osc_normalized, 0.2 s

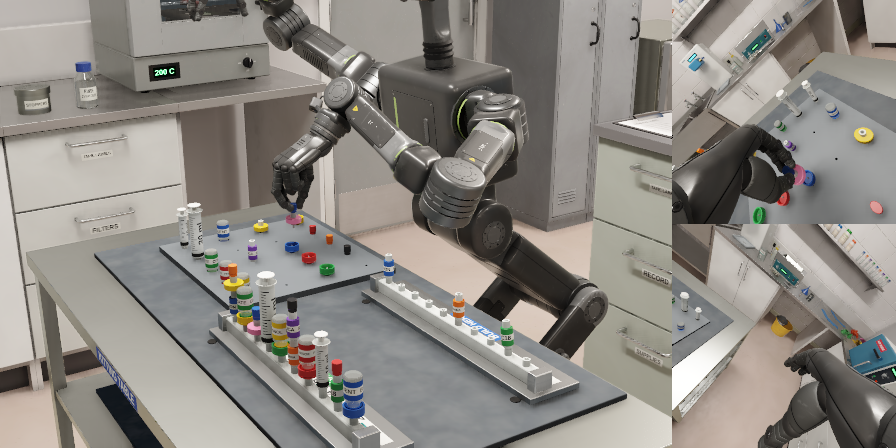R 370 -396 1273, 0 0 -100, 100 0 0, 96, tips 15 -12 123, 21 106 124, 4 106 125, -13 107 122, -28 104 102. L 464 116 971, 5 1 -100, -100 8 -5, 4, tips 14 -35 124, 24 -53 125, 7 -56 125, -10 -43 56, -22 -42 51. Base. Camera 1241 1654 1534, -46 -82 -33, -87 50 -2

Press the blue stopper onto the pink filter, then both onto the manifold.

[0.000, 0.000, 0.000, 0.000, 0.000, 0.000, -1.00, 0.000, 0.000, 0.000, 0.000, 0.000, 0.000, 0.000, 0.000, 0.000, 0.000, 0.000, 0.000, 0.000, 0.000, 0.000, -0.034, 0.282, 0.084, -0.001, -0.002, 0.022, 1.00, 0.000, 0.000, 0.000, 0.000, 0.000, 0.000, -0.001, 0.006, -0.005, 0.000, 0.000, 0.000, 0.000, 0.000, 0.000, 0.000, 0.000, 0.000]
